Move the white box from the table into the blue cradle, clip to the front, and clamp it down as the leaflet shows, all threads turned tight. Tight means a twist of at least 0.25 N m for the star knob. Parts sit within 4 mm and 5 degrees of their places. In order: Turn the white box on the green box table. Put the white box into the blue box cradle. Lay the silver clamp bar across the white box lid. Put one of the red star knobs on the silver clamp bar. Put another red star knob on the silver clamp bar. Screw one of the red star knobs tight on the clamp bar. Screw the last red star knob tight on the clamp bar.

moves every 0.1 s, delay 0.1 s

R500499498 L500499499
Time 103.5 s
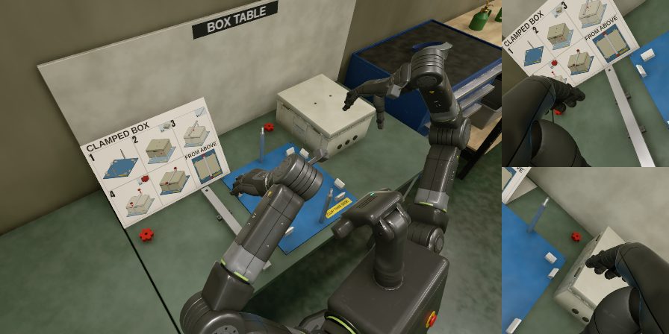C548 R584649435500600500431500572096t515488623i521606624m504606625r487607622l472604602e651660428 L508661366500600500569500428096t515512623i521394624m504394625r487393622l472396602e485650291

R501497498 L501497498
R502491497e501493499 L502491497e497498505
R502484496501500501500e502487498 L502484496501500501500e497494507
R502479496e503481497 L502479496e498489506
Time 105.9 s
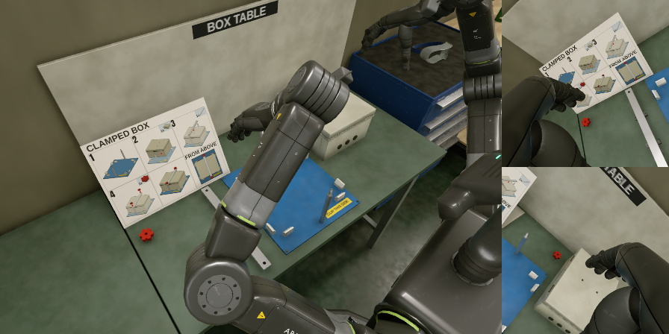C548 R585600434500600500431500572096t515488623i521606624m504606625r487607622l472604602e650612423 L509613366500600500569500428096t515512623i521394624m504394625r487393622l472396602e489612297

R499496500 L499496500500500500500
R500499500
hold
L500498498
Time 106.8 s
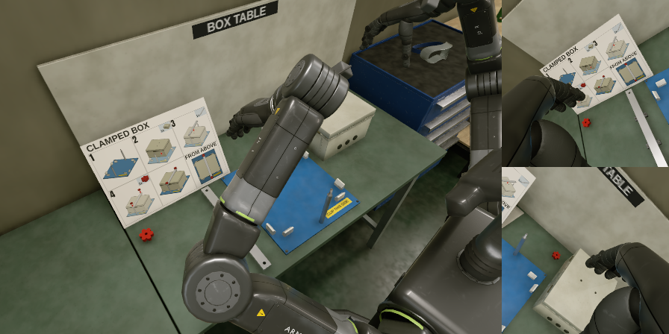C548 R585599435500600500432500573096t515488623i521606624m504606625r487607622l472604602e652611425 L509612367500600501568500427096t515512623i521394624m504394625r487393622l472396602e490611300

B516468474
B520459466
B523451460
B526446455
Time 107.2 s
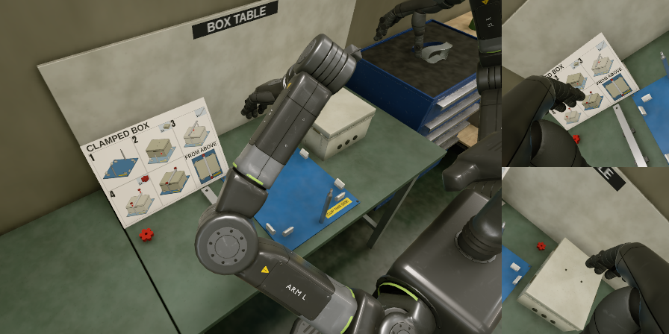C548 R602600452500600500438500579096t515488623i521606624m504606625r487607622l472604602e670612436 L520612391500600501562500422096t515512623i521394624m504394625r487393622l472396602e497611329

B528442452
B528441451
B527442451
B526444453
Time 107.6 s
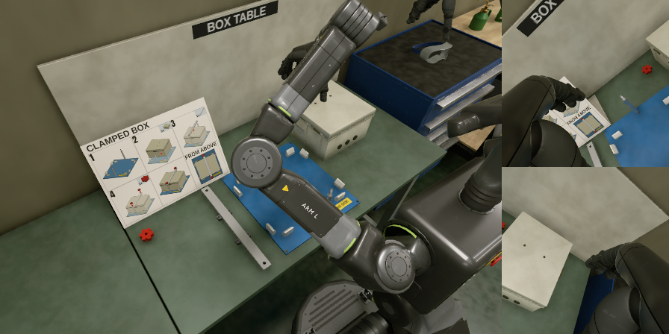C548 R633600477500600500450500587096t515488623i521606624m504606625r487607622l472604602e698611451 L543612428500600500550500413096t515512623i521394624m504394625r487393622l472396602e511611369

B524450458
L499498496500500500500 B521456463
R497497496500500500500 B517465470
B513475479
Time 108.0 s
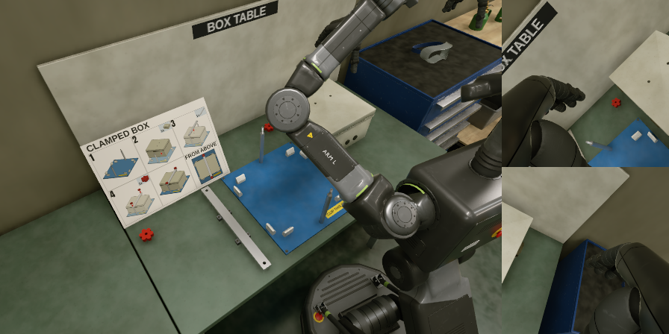C548 R665600494500600500462500592096t515488623i521606624m504606625r487607622l472604602e721611459 L570612458500600499538500408096t515512623i521394624m504394625r487393622l472396602e526611399

L496499495 B508486488
hold
hold
hold
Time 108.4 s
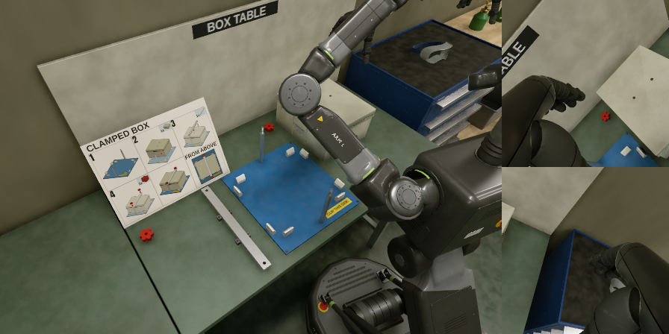C548 R669599496500600500464500593096t515488623i521606624m504606625r487607622l472604602e725611460 L573612461500600500536500407096t515512623i521394624m504394625r487393622l472396602e529611404

hold
hold
hold
hold
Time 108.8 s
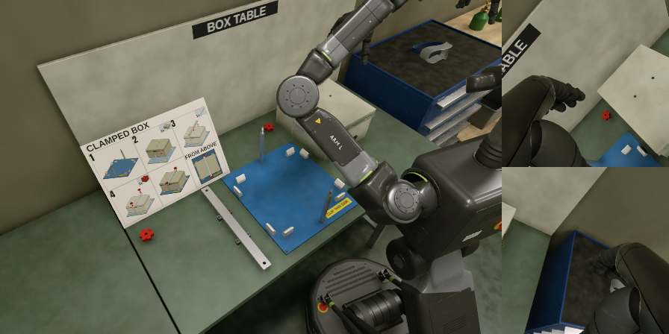C548 R669600496500600500464500593096t515488623i521606624m504606625r487607622l472604602e726611460 L573612462500600500536500407096t515512623i521394624m504394625r487393622l472396602e529611405

hold
hold
R493505501498503500500e498498500 L497504500499496498500e499498497
R487513506495507499500e496495499 L496510505497491496500e499495495
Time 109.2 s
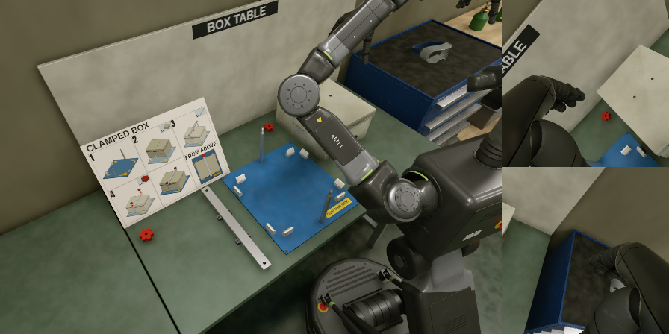C548 R669600496500600500464500593096t515488623i521606624m504606625r487607622l472604602e726611460 L573612462500600500537500407096t515512623i521394624m504394625r487393622l472396602e529611404

R480521511492511499500e492492500 L492517509495485494500e499494493
R474526515491514499500e487491501 L490522511494481492500e498494493
R472530516490515500500e484491502 L488525512494480490500e498496493
R472530516489515501500e482490502 L488525512495479489500e498496493
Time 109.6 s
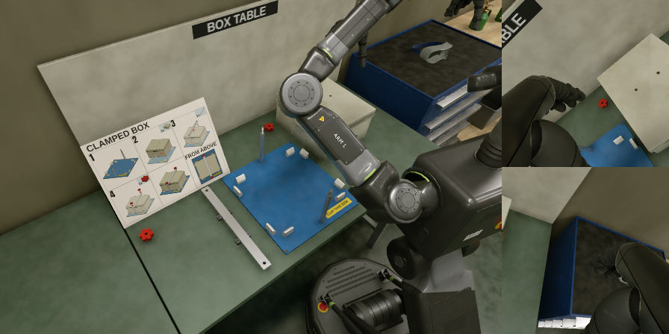C548 R661610501500599488480512597096t515488623i521606624m504606625r487607622l472604602e721608461 L571620466511599493556488418096t515512623i521394624m504394625r487393622l472396602e529608402

R472530515489515501500e480491503 L488526511496479489500e497496492
R473529515490515502500e478495507 L489525510497479489500e497496492
R474529515490515502500e477502511 L489525510498480489500e496500494
R475530515490515503500e475507513 L490525510499480488500e493506498
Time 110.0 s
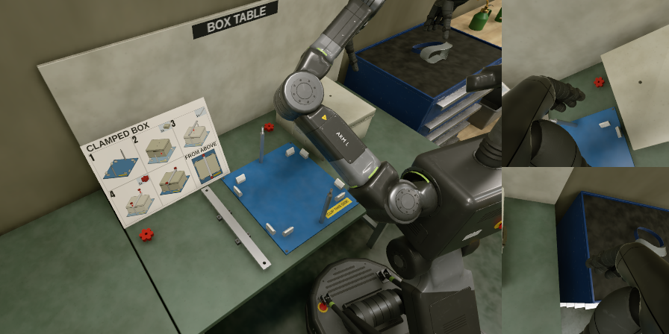C548 R648624508493595471504530595096t515488623i521606624m504606625r487607622l472604602e712606463 L566632472531595494576472442096t515512623i521394624m504394625r487393622l472396602e527607399

R474530515490515504500 L490525510499480488500
R474530515491514504500 L490525510500481488500
R475530515491514504500 L490525509501481489500
R475530514491514505500 L490526509502481489500
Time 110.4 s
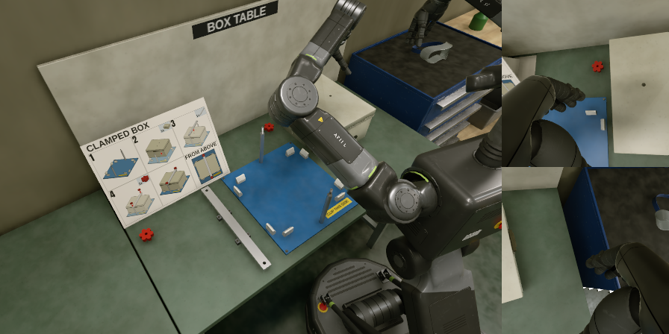C548 R636637515481590460521543588096t515488623i521606624m504606625r487607622l472604602e701610469 L562643477547588505583458464096t515512623i521394624m504394625r487393622l472396602e524613399

R476529514492515506500 L490525508503481489500
R476529514492514506500 L491525509504482490500
R476528513492514506500 L492524509505482490500
R476529513493514507500 L492525508505482490500
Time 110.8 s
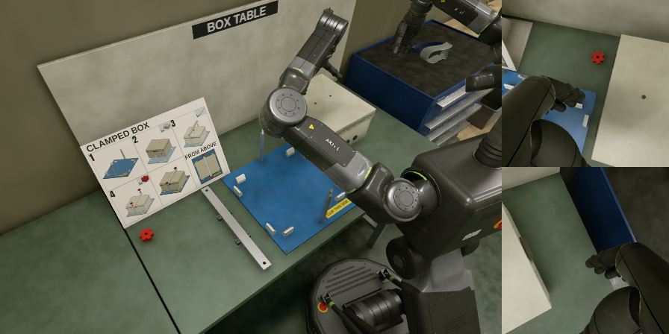C548 R627648520467583455532555577096t515488623i521606624m504606625r487607622l472604602e692617474 L559652481555581521583448482096t515512623i521394624m504394625r487393622l472396602e519621397

R477529513493513507500 L492524508506483491500
R477529513493513507500 L492525508507483492500
R477529513494513508500 L492525508507483492500
R477529513495513509500 L493524508507483492500
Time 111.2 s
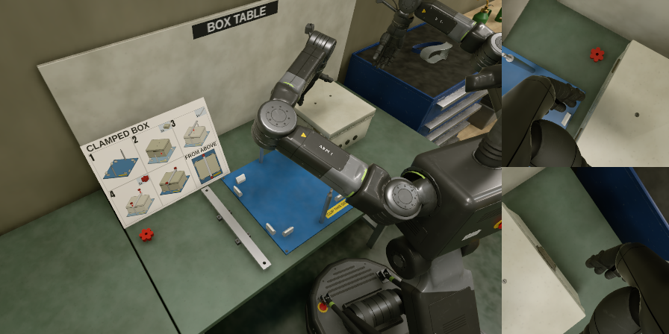C548 R616660526451574454540566564096t515488623i521606624m504606625r487607622l472604602e684625477 L556663486557570542578438497096t515512623i521394624m504394625r487393622l472396602e514628394

R477529513495514509500 L493524509508483493500
R478527512495513508500 L494523508508484494500
R482522510496510507500 L495519506507487496500
R487516507498508505500 L497514504506491497500
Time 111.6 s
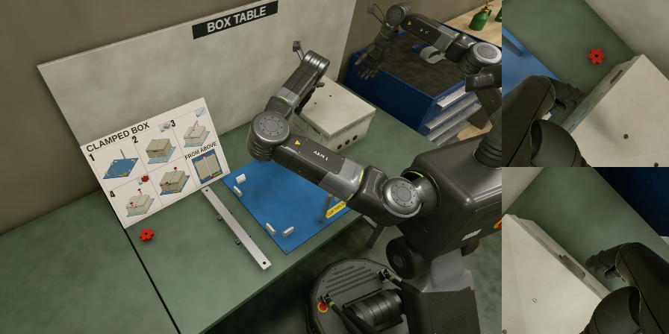C548 R605672532433563460542576550096t515488623i521606624m504606625r487607622l472604602e678634478 L552674491551558564571430508096t515512623i521394624m504394625r487393622l472396602e512634393

R494508503499505503500 L499506502503495499500
hold
L502498499
hold
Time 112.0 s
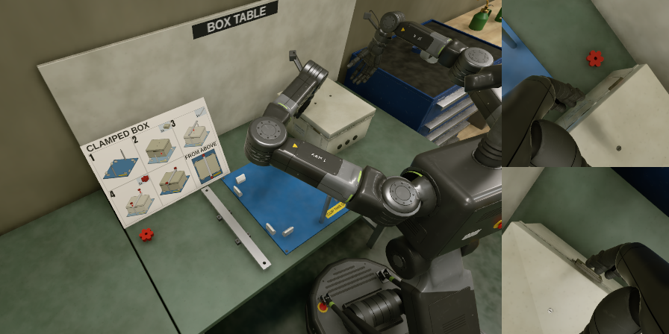C548 R603675533430561462542578547096t515488623i521606624m504606625r487607622l472604602e677636479 L551675492548556567570429510096t515512623i521394624m504394625r487393622l472396602e511635392

hold
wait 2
R502498498 L502498499
L502497498
R502498498
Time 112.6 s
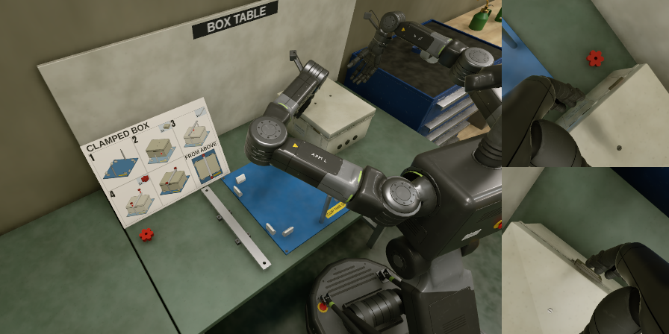C548 R603675533430561462542577547096t515488623i521606624m504606625r487607622l472604602e678635479 L552675492548556567570429510096t515512623i521394624m504394625r487393622l472396602e511635392

hold
hold
hold
R501507499 L501507500
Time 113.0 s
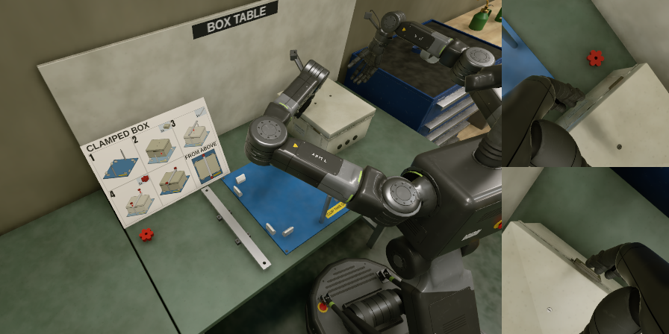C548 R603674533430561462542577547096t515488623i521606624m504606625r487607622l472604602e678635479 L552675491548556567570429509096t515512623i521394624m504394625r487393622l472396602e511635392

R501517499 L502517500
R502528499 L502528500e499510502
R501534498e503510503 L502534501e499512502
R500537498e503518503 L502537500e500514502
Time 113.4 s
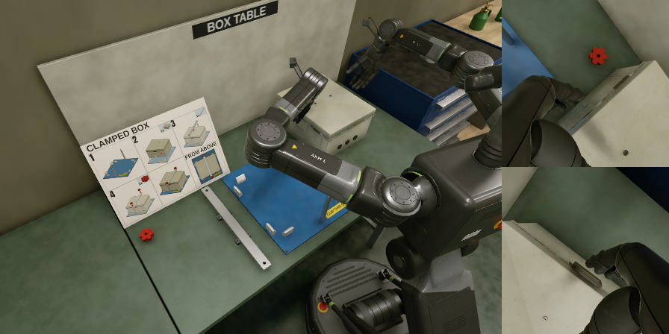C548 R603687533430561462542578547096t515488623i521606624m504606625r487607622l472604602e680640480 L552687492548556567570429509096t515512623i521394624m504394625r487393622l472396602e511639393

R500534498 L502535500
R501530498 L501530499500500500500
R501517499 L502518500
R501510499 L501509498
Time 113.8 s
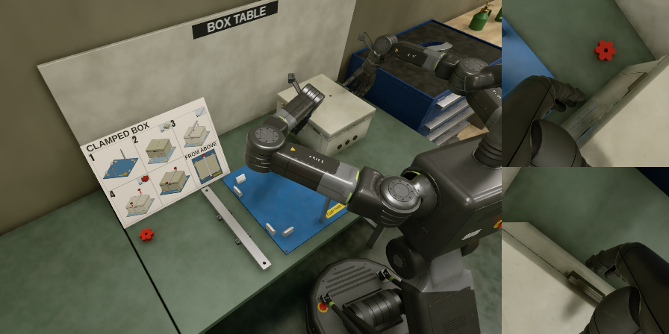C548 R603697533430561462542578547096t515488623i521606624m504606625r487607622l472604602e681646480 L552698492549556567570429509096t515512623i521394624m504394625r487393622l472396602e511644394

hold
hold
hold
R497498496 L505499503
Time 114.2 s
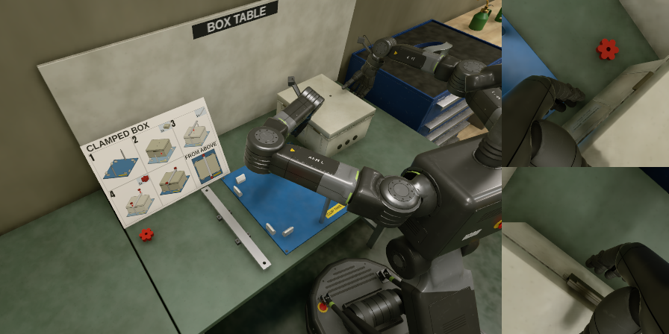C548 R603698533430561462542578547096t515488623i521606624m504606625r487607622l472604602e681647480 L552699492548556567570429509096t515512623i521394624m504394625r487393622l472396602e511645394

R492498493 L510499506
R488499489 L514499509
R486499487 L516499510
R485499487 L517499510
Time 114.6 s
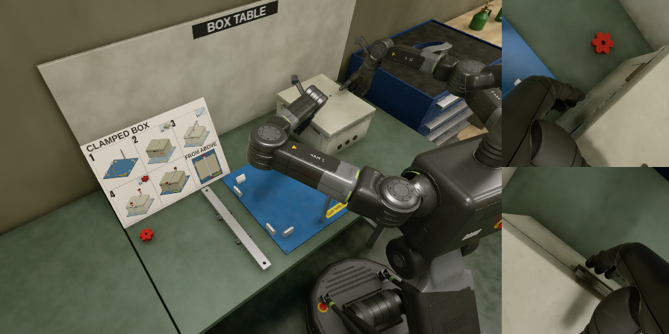C548 R598698529430561462542577547096t515488623i521606624m504606625r487607622l472604602e679647480 L557699496548556567570429509096t515512623i521394624m504394625r487393622l472396602e513645399

R486499489 L516499510e510497516
R484499487 L514499509
R482499486i500496502m500497501 L515498509
R483498487i500492503m500494502 L513498508i500505502m500506502
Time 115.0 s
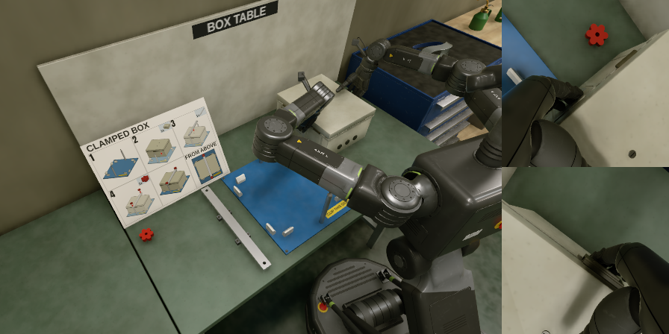C548 R596698528431563465545575548096t515488623i521614621m504612623r488610620l472604602e678646480 L561699498546558567571431512096t515512623i521388622m504387623r487390620l472396602e516643404

R485495488i500488505m500492503r500496501 L511495507i500508503m500509503r500504501
R485487488i500486506m500490503r500495502 L510487506i501510504m501511504r500506502
R485477488i500484506m500489503r500494502 L510477505i501512505m501513504r501508503
R487468488i500483506m500487503r500493502 L510468504i501515506m502517504r501510503
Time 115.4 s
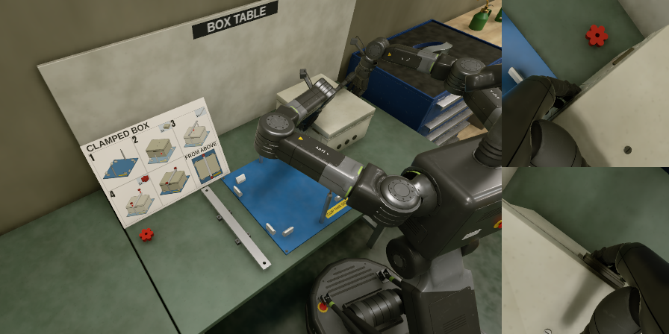C548 R594695528432564465546575547096t515488623i521613621m504613623r487611620l472604602e677644480 L561697499545560566571431514096t515512623i520385620m503382623r487386619l472396602e517642405

R490466488i500482506m500485503r500492502 L512462503i501517507m502520504r501512504
R491469487i500481506m500484503r500492502 L513465503i501519507m502522504r501513504e502488501
R490476488i500481506m500483503r500492503 L514471504i501521507m502524504r501514504e503489501
R488485489i500480506m500482504r500491503 L513481506i501521507m502525504r501514504
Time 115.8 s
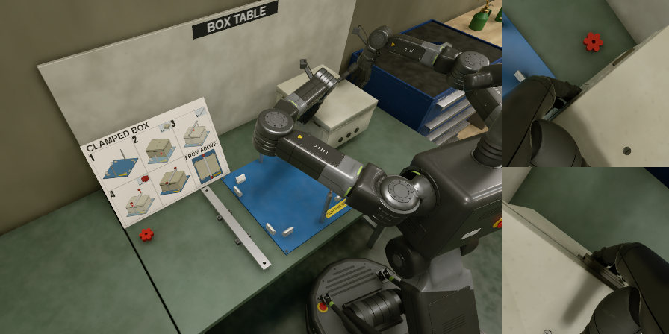C548 R595684527432564465546575548096t515488623i521611622m504612624r487609621l472604602e677639479 L560686498545560566571431514096t515512623i521388622m503386624r487389620l472396602e517637403

Ri500479506m500482504 L513487507i501521507m502525503r501514503
Ri500479506m500481503r500491502 Li501521506m502524502
Ri500479506r500491502 Li501521506m502525502
Ri500478506m499480503 Li501521506m502525502r501512503
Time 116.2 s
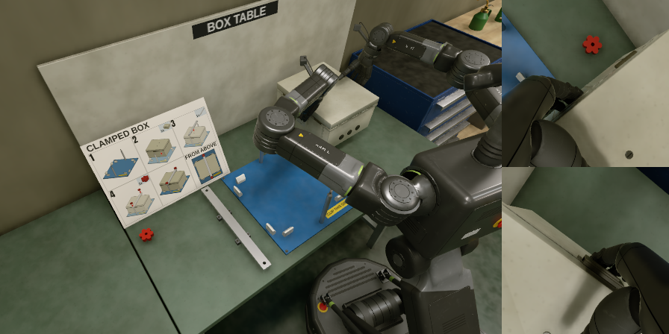C548 R595684528432564465546575548096t515488623i521609623m504609624r487607621l472604602e677638479 L560686499544560566571432514096t515512623i521391623m504389624r487393621l472396602e517637403

Ri500478506 Li501522506m502526502
Ri500479505m500482503
Li501523506m502527502
Ri500480505m500482502r500495501
R488496483498499505500 L517491506505506496500i501523505m502527501
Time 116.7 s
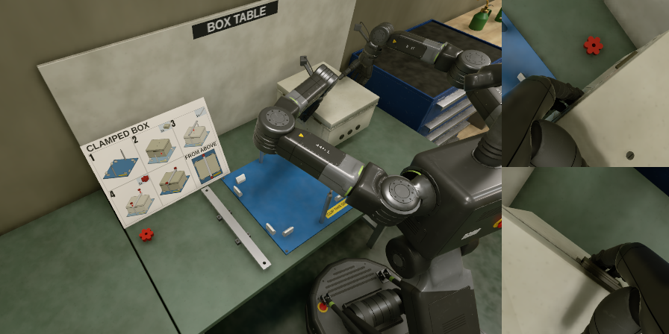C548 R596684528432565466547574548096t515488623i521606624m504608625r487605622l472604602e677638479 L559686498544561566572432515096t515512623i521393624m504391625r488394622l472396602e517636403

R492496478498503505500r500495501 L518491506505510496500
R498495472498508505500m500482502r500496501 L520490505505515495500i500523505m501527501
R504495465498513505500r500497501 L522489505505520495500
R508495461497516506500 L524489505505523495500m501528501
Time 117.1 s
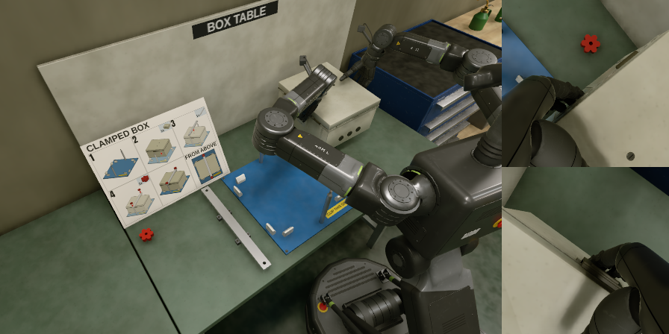C548 R599684524429565474552574543096t515488623i521606624m504607625r487605622l472604602e689636480 L560686498551561561572431508096t515512623i521393624m504392625r488394622l472396602e516638402

R508496460497517506500r500498501 L525490505505524495500i500524505r501509502
R506495461498517506500 L526491505505524495500m501529501
R505495462499517505500 L527491505505524495500i500525506
R504495463499517505500r500498501e518489494 L529491505504524495500
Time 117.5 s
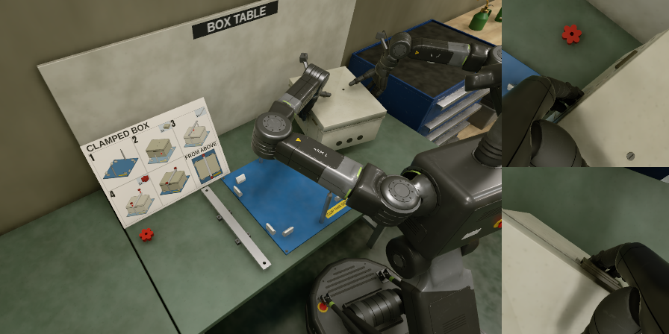C548 R608684513424564494561574527096t515488623i521606624m504607625r487605622l472604602e703632477 L563685498566560545571431487096t515512623i521393624m504392625r488394622l472396602e515641402

R504494464499517506500 L531491504503524495500m502530501r500508502
R503494465500517506500r500499501 L533491503503524494500m502529500
R502494467500517506500r500499500 L534492502503524494500m502529500r500507501
R500494468501518506500 L535493502502524494500i501525505m501529500
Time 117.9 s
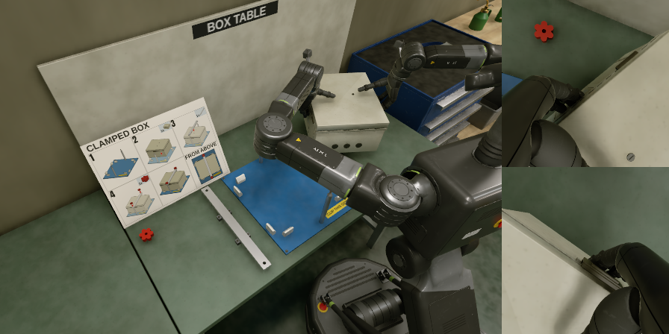C548 R616684501425565515566574510096t515488623i521606624m504607625r487606622l472604602e710627474 L568685499576560525565431468096t515512623i521394624m504393625r487395622l472396602e518643406

R496499508500495500500 L497498497500494500500t500498501i500527505m501532499r501509500l500502501
Rr500499500 Li500528505
Rm500485502r500501500 Lr500502500
R493495497501498503500i499489502m499490501 Li502516502m501514499r499494500
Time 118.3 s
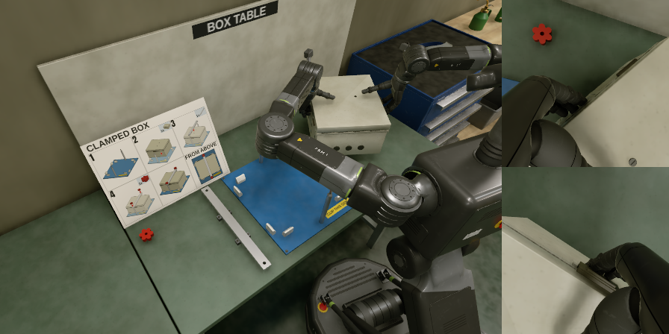C548 R617685502427567514568572509096t515488623i521598627m504600626r487605622l472604602e710628475 L566687498573562526568432472088t515510624i520405627m505409626r488404622l472398603e517643405

Ri500491502m499491501r500502499 Li502513502m501512499r499493499
Ri500492502m499492501 Li502511502m500510500r500495499
Ri501494501m499494500 Li501510502m500508500
Ri501494501m499494500 Li501509501m500506500
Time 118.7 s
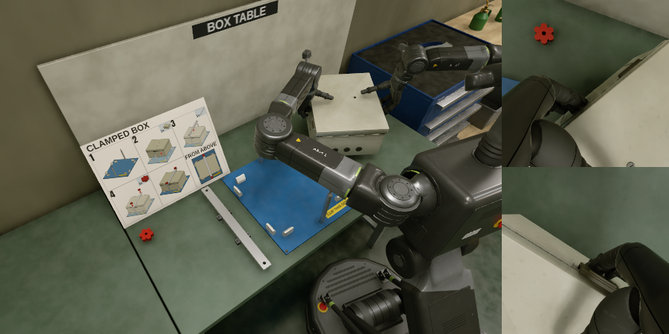C548 R617685501427566515568573510096t515488623i521600626m504601627r487607621l472604602e710628475 L566687498574562526567432471090t515510624i521404627m505407626r488396622l472398603e517643405

Ri501495501m500495500 Li502508501m500505500
Ri501495501m500496500 Li502508501m500503500
Ri501496501m499497500 Li502507501m500502500
Ri501497501m499497500 Li502506501m499501500
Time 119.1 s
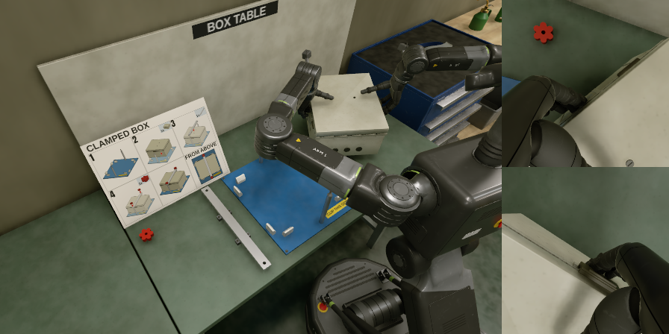C548 R617685502426566515567573510096t515488623i521601626m504602626r487607621l472604602e710628475 L566687498574561526567431471092t515510624i521402626m505404626r488396622l472398603e517643405

Ri500497501m499498500 Li502506501m499501501
Ri500497501m499498500 Li502506501m499500501
Li502506501m500500501
Li502506501m500499500
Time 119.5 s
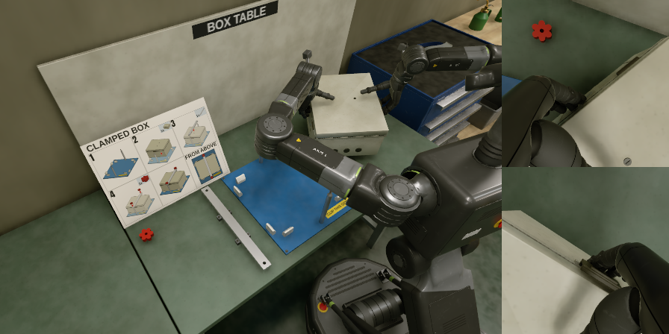C548 R616685501426566514567574510096t515488623i521606624m504606625r487607621l472604602e710628475 L567687498575561526566431471095t515510624i521399626m504401626r488396622l472398603e517643405

Ri501494502 Li502505501
hold
Rm501494502 Li500505501m500503500
Ri501492503m501494502 L504497499i500499499m501506500
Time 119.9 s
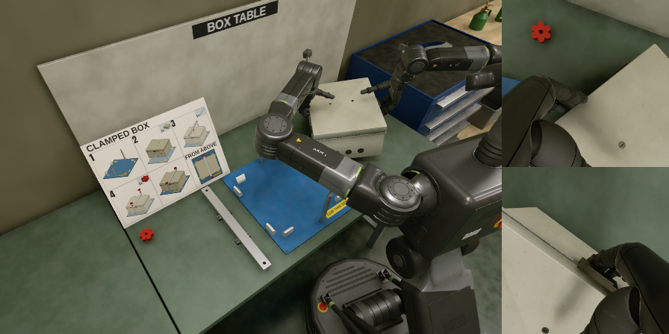C548 R617685501426566514567574510096t515488623i521608623m503607625r487607621l472604602e710628475 L567685498575561526566431470096t515510624i523402627m503393625r488396621l472398603e517643405

Ri500491503m501494502 Li499498499
R497498499 L504498499i499496498m501507500
R499502499i500491503 L504500499i499495498m501508501
R501506499m501494501 L503501499i499494497
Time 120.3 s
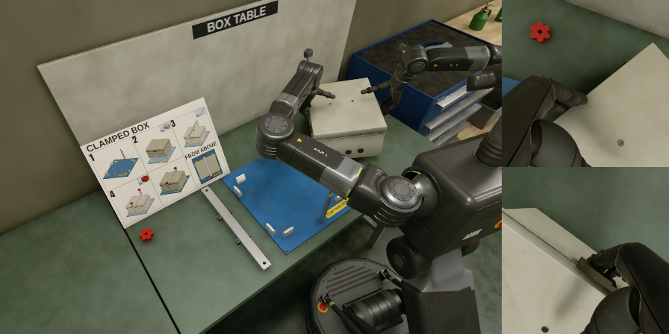C548 R617686501426566514567573510096t515488623i522607624m504606626r487607621l472604602e710629475 L567685499575561526566431470096t515510624i522401626m503394624r488396621l472398603e517643405

R502508499i500491503 L503502499i499492497m501508501
R503510499i499491503 L501502498i499490496m501508501
R503511500 L500503498i499488495m501507501
R502511500m500497500 L498504498i499486494m501506501
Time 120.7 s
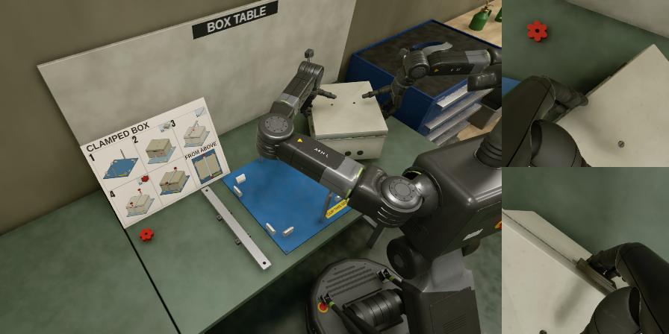C548 R620692501426565514567574510096t515488623i521605625m504603626r487607621l472604602e712632475 L568686499575561526566431469096t515510624i521397625m505400625r488396621l472398603e517643405

R501510499m500499500 L497504499i499488495
R502507498i500493502m500500499 L497504498i500498499m500501500
R503505498m500502499 L498507497i500503501m500496500
R503503498501499502500i500493502m500503499 L500510498501501499500m499495500
